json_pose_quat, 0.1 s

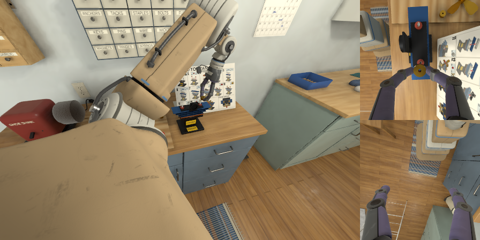R 295 -181 255, 0 0 -100, 0 100 0, 126, tips 0 -74 146, 0 74 147. L 391 514 192, -25 4 -97, 17 99 0, 21, tips 0 19 146, 0 -19 146. Base. Head 65 42. Camera 55 77 520, 31 67 -67, 91 -42 0
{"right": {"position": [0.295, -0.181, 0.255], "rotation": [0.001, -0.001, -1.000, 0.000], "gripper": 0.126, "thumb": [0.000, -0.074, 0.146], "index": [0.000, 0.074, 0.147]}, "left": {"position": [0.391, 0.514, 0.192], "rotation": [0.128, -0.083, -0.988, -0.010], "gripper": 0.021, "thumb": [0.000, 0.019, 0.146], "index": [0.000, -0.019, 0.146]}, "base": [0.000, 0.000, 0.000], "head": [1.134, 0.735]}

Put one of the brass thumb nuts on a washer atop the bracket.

{"left": {"position": [0.387, 0.514, 0.189], "rotation": [0.129, -0.079, -0.988, -0.009], "gripper": 0.006, "thumb": [0.000, 0.012, 0.144], "index": [0.000, -0.008, 0.143]}}
